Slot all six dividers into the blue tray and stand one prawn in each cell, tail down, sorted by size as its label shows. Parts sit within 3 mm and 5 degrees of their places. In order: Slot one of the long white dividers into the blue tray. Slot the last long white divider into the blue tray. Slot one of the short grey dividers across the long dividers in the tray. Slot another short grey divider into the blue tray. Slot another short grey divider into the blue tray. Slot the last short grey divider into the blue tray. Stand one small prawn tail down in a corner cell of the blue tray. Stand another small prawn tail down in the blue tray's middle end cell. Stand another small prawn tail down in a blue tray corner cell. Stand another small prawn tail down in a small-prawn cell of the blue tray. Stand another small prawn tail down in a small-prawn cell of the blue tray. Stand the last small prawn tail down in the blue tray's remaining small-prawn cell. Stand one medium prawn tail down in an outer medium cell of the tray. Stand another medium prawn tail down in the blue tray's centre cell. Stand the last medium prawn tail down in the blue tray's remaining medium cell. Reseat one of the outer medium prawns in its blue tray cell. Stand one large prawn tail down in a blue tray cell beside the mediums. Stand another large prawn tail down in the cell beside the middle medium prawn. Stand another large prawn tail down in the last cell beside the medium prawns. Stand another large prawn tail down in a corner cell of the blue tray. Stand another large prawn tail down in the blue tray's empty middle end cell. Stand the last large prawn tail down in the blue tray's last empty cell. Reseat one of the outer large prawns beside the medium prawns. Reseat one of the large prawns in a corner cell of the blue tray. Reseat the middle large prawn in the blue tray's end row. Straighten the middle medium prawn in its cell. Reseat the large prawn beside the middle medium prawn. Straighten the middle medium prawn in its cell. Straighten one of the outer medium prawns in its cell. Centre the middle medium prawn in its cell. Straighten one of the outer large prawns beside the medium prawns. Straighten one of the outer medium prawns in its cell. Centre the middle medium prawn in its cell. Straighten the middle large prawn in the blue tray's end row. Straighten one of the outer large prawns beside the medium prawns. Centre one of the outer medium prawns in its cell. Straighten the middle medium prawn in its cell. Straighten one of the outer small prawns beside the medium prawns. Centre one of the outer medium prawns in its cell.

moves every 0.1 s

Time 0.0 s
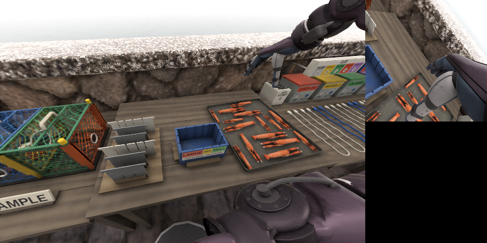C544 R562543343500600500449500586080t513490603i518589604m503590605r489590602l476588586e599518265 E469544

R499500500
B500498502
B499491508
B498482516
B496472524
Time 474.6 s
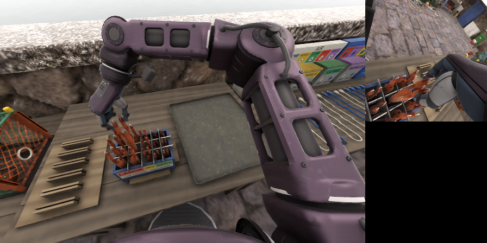C550 R456568303499600501434500425017t513519604i513560605m506537555r492535549l482535544e535525308 E499550

R501540498
R501538498502500502500
R501533498502500502500e504513504
R501524498e502510503
R500514498e501504501
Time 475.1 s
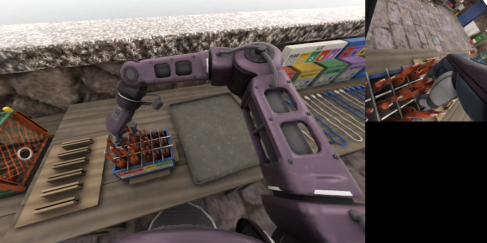C550 R457585303496600504434500425017t513519604i513560605m506537555r492535549l482535544e537533311 E499550

R499506498e500503501
R499502499
hold
hold
Rt502509499r500501499
R500499499
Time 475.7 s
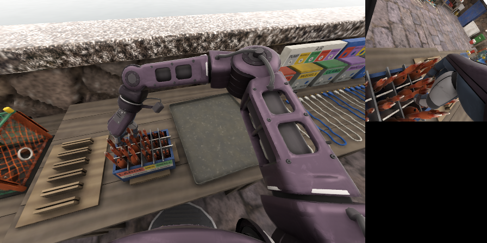C550 R457587303495600505433500425017t513518604i513559605m506537555r492535548l482535544e537534311 E499550

R500497498
R500496498
R501496498
R501499498
R501504498t499509498
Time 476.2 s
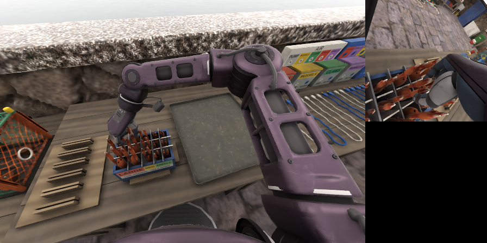C550 R457586302496600504434500425017t514518605i513559605m506537555r492535548l482535544e537533311 E499550

R500505498
R499503499
hold
hold
hold
R500499500
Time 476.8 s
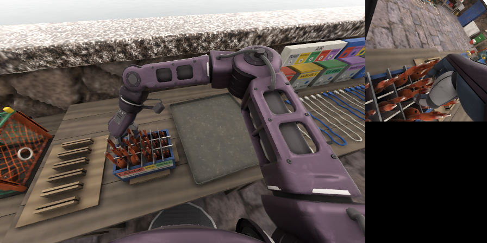C550 R457587302495600504434500425017t513519605i513560605m506537555r492535548l482535544e537534311 E499550

R499496500
R498496501
R498498501
R499502500
R499505499
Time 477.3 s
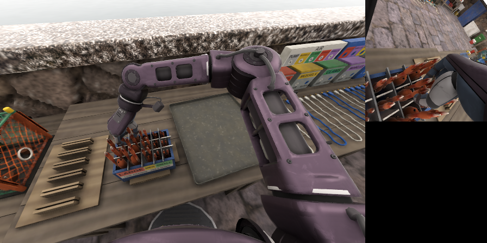C550 R457586303496600504433500425017t513519605i513560605m506537555r492535548l482535544e537534311 E499550

R499505499
hold
hold
R499502500
R498502501
R498502501
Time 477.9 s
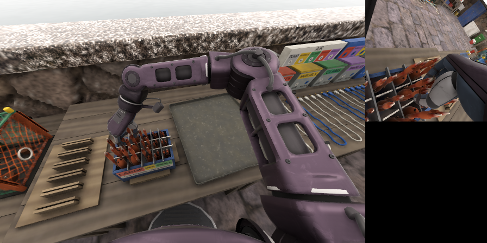C550 R456587303495600504433500425017t513519605i513560605m506537555r492535548l482535544e537535311 E499550

R498502501
hold
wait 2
Rt500504499i500495499
Rt500499500i500499500
Rt500498500i500502500
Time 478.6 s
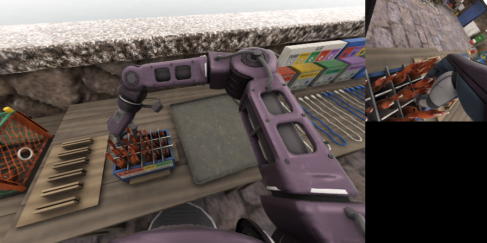C550 R456587303496600504434500425018t513517604i512560605m506537555r492535548l482535544e536535311 E499550

R499501500t500496500i500504500
Rt500495500i500506500m500500502r500500501l500500501
Rm500499504l500498502
Rm500499506r500499505l500499502
Rr500500504l501498503
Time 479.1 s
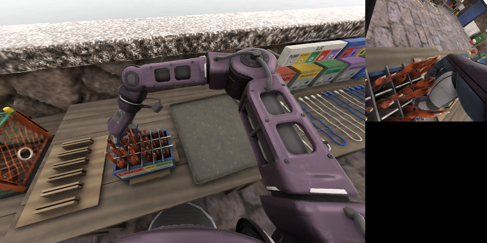C550 R456587303496600504434500425026t512512605i512566605m506536559r492535550l482534546e536535311 E499550

R500495499m500500503r500500503
R500488499r500500502l501499502
R499478499m500500501e499485496
R497469500r500500502l500500501
R496468501l500500501
